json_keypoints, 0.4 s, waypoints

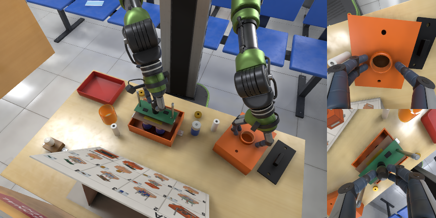R 510 33 144, -4 -4 -100, -73 -68 6, 23, tips 0 -20 145, 12 20 147, -12 20 147. L 515 361 74, 0 0 -100, 46 89 0, 59, tips 0 39 145, 12 -38 146, -12 -38 146. Base. Camera 888 181 693, -54 -17 -82, -28 96 -2
{"right": {"points": [515.4, 38.7, 264.1, 526.0, 47.8, 143.0, 494.8, 18.8, 145.6], "thumb": [0.0, -19.9, 145.4], "index": [11.5, 20.0, 146.6], "middle": [-11.5, 19.8, 146.8]}, "left": {"points": [515.3, 361.6, 194.4, 533.5, 396.1, 74.2, 496.9, 325.9, 74.6], "thumb": [0.0, 38.6, 145.4], "index": [11.5, -37.8, 146.4], "middle": [-11.5, -37.6, 146.1]}, "base": [0.0, 0.0, 0.000]}

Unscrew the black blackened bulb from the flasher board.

{"right": {"points": [508.1, 41.3, 263.9, 507.8, 45.2, 143.4, 511.2, 22.5, 144.9], "thumb": [0.0, 3.3, 134.0], "index": [11.5, 4.0, 139.8], "middle": [-11.5, 2.4, 139.7]}, "left": {"points": [515.7, 362.2, 193.3, 533.8, 396.7, 72.9, 496.9, 325.7, 73.6], "thumb": [0.0, 38.4, 145.9], "index": [11.5, -38.2, 146.4], "middle": [-11.5, -37.7, 146.0]}}
